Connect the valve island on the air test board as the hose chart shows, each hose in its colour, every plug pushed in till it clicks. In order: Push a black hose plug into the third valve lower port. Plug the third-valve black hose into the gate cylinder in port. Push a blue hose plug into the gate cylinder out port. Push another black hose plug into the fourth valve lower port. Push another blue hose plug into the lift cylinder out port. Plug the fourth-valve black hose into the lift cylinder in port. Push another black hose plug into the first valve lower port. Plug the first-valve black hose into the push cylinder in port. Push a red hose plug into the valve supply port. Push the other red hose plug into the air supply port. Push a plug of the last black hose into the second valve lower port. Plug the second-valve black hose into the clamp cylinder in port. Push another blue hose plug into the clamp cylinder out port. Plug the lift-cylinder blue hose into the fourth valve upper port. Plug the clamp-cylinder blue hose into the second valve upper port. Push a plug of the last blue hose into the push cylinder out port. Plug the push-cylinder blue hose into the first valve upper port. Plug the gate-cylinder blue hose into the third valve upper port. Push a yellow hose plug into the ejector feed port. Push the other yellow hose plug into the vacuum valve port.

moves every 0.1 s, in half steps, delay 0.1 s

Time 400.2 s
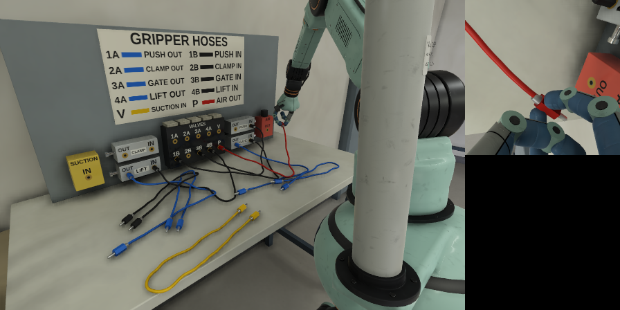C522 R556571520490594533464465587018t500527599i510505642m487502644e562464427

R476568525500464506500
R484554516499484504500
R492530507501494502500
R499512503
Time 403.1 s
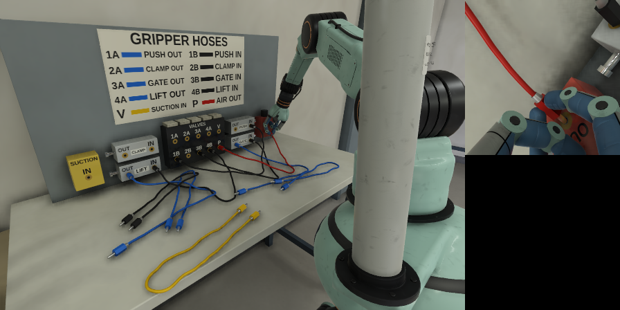C522 R548585533477593528441464572018t500527599i511505642m488501643e562485439

hold
R501500502
hold
R499498504502498499500
R499496504503496501500
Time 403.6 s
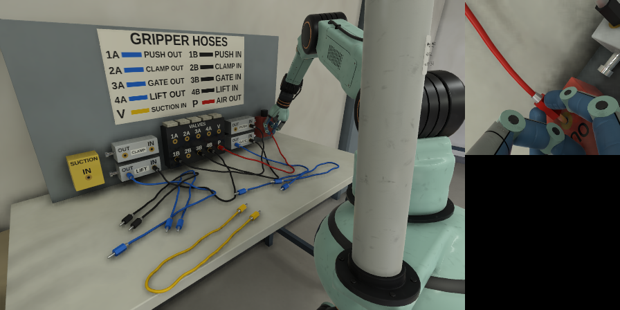C522 R548585533477593528441464573018t500527599i511505642m488501643e562485439

R503494503503496503500
R505494503503494503500
R505492503506492504500
R505492503506492504500
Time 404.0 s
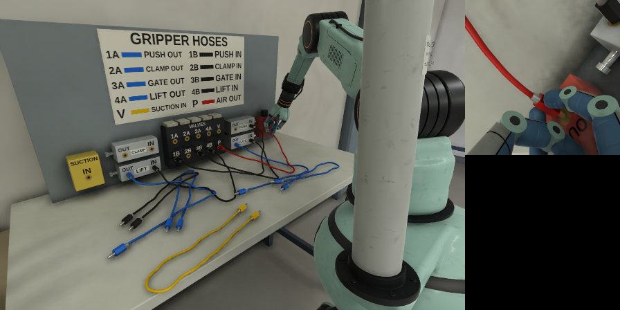C522 R548584534475592529439462569018t500527599i511504642m488501643e563485439

R505490503506494504500
R505492503504496505500
R503494503
R503498501t500501501
